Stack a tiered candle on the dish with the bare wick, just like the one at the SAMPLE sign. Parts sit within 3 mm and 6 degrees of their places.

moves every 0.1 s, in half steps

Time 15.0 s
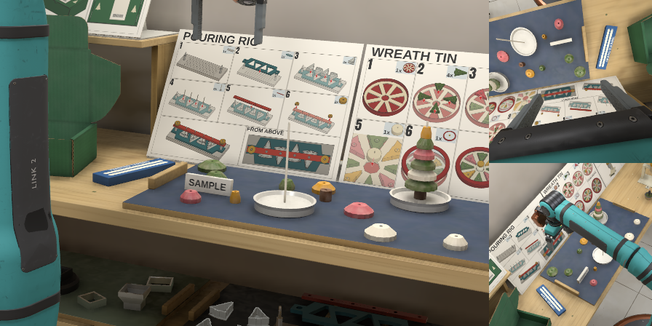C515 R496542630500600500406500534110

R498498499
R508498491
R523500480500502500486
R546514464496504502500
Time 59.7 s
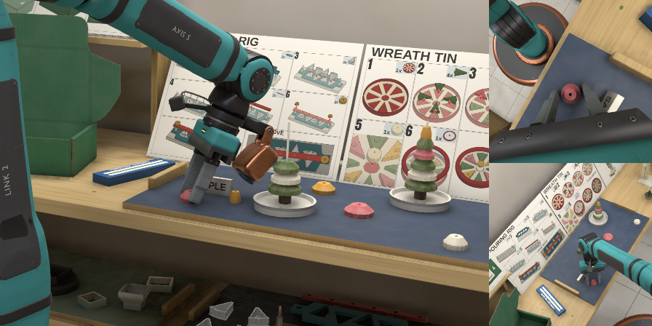C515 R482606589464592487466500594037

hold
R498498499500500500500
hold
R499498497500500500494
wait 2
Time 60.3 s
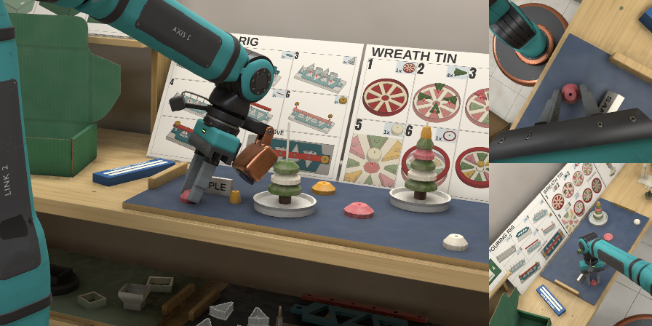C515 R482606589463592487466500594036

hold
R500480500
R500458500
R508428498
R521408495
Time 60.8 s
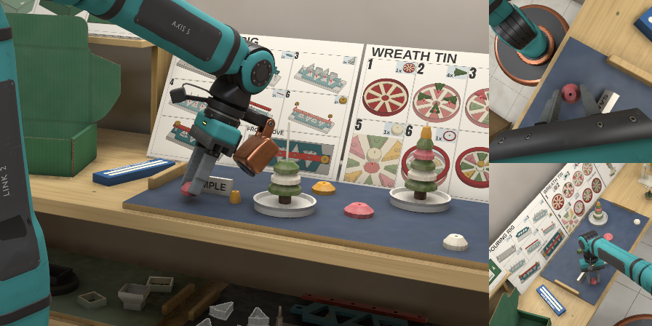C515 R482601589463592487466500594036

R542392492500498500500
R556384489
R569384486498496499500
R580386484498496499500
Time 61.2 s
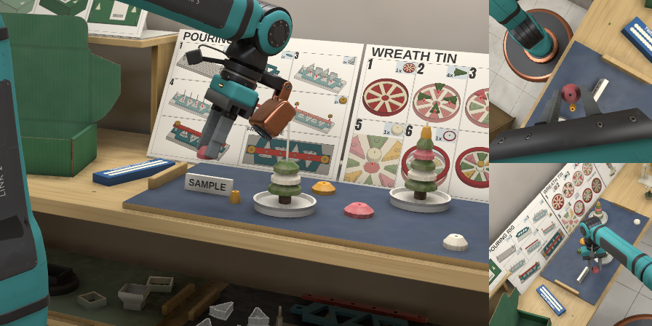C515 R488586588464592487465499594036

R589392482
R596400483499496502500
R603416480499494502500
R607434480
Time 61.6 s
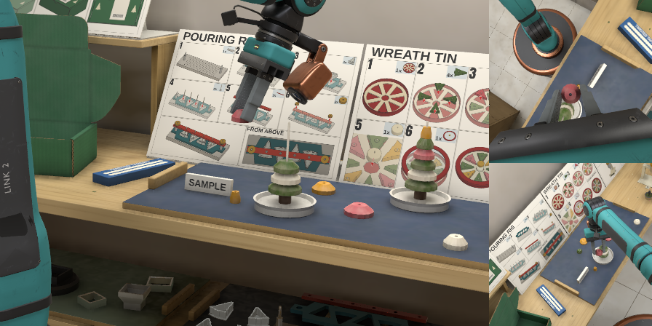C515 R505567585464592486463499593036

R600464480
R586492483
R561510488
R539516492
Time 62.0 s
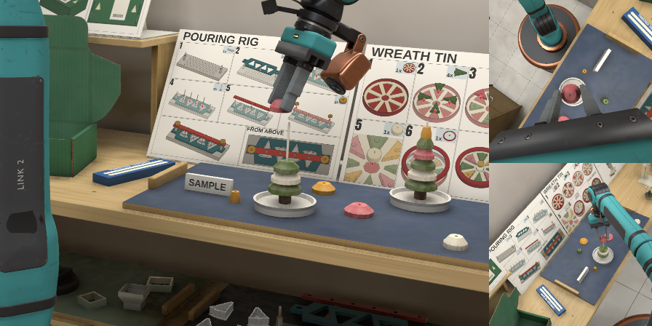C515 R520564583463592485462500592036

R521512495
hold
R501502498
hold
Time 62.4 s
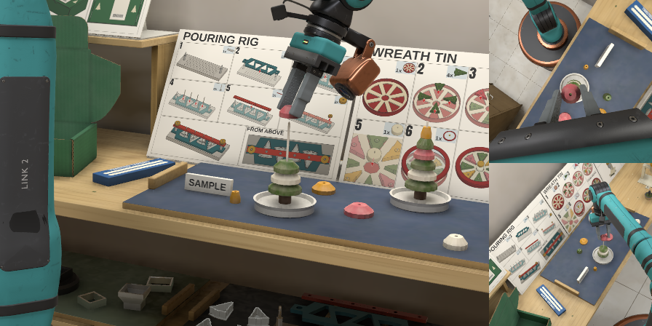C515 R522566582464592485461500592036

hold
hold
hold
hold
R496496499
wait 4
R497504498
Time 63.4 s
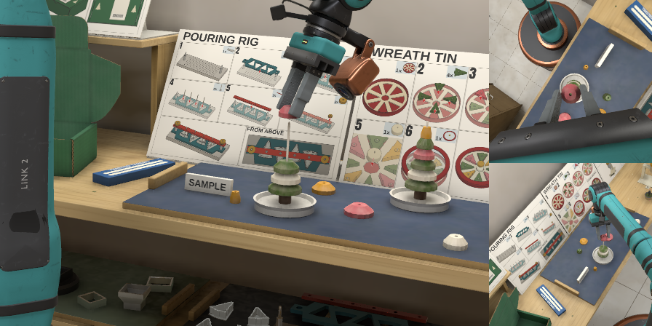C515 R522566582464592485461500592036

R497508498
R497512498
R498514499
R498516499
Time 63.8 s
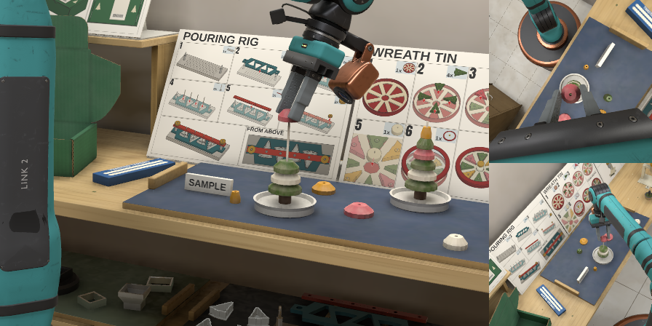C515 R522567582464592485461500592036

R498520499
R498528499
R497536498
R497548498
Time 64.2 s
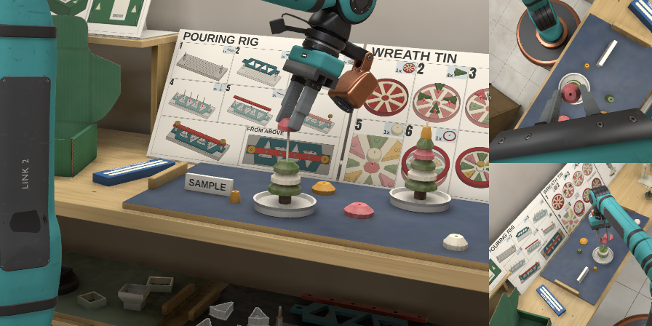C515 R522572582464592485461500592036

R498554499
R498554499
R498548499501498498500
R498536499
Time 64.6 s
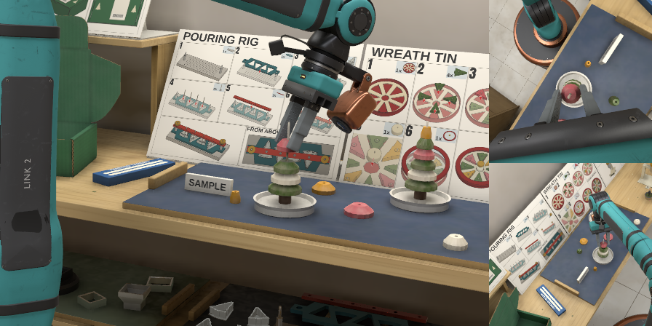C515 R522581582464592485461500592036

R496526499501500498510
R497514501
hold
hold
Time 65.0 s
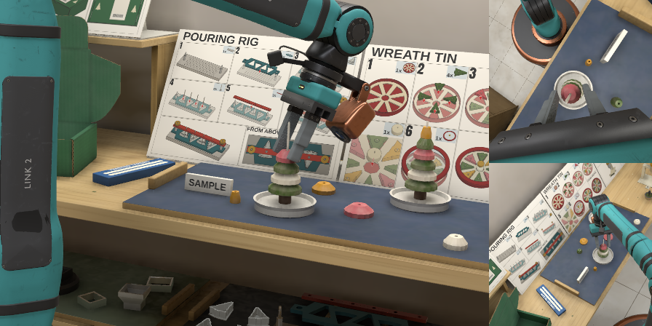C515 R522585582464592485461500592046

hold
hold
R497478498
R497456498
R497426498
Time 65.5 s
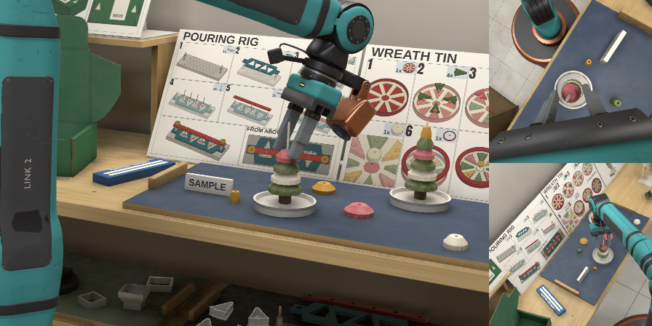C515 R522582582464592485461500592046

R497408501
R499404509500498500500
R500414522
R503438545499496502500
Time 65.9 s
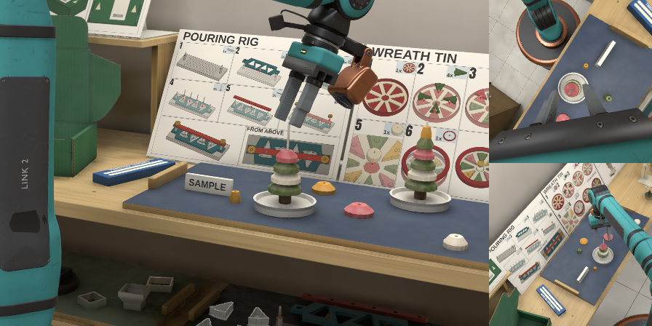C515 R522570583465592485461500592046

R505466568499496502500
R508506589500494500500
R506540598500492500500
R506574595500492500500
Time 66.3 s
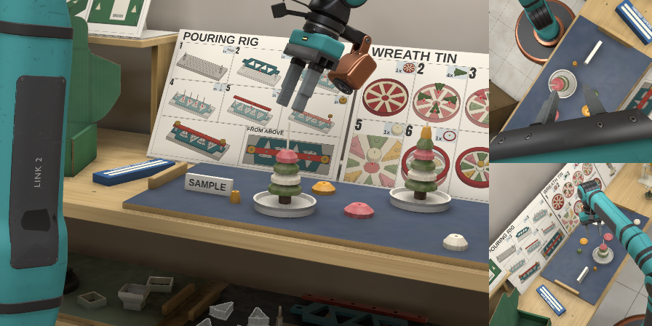C515 R524567596465592484458500591046

R504596587500492500500
R503610572500492500500
R503612557500492500500
R503602543
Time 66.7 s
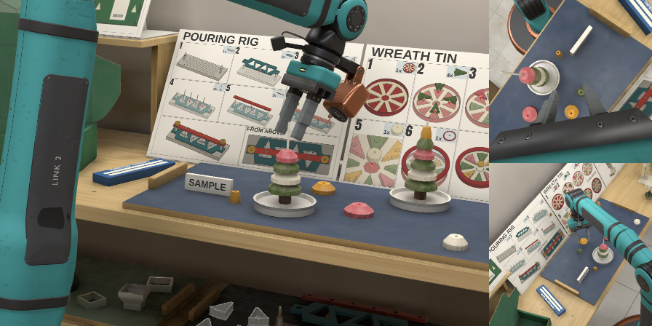C515 R525583609465592481453501589046

R502588530503496499500
R499566519
R498546511
R497524505
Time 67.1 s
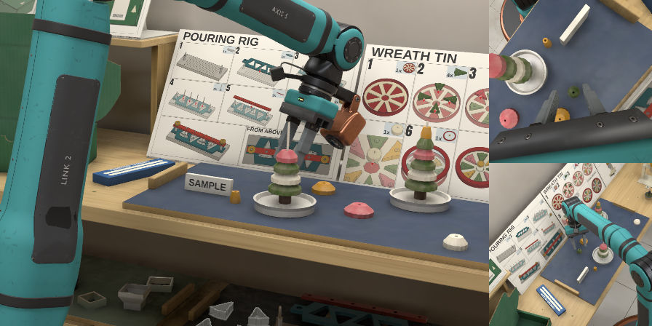C515 R525596613466592481452500588046

hold
hold
R498500499
hold
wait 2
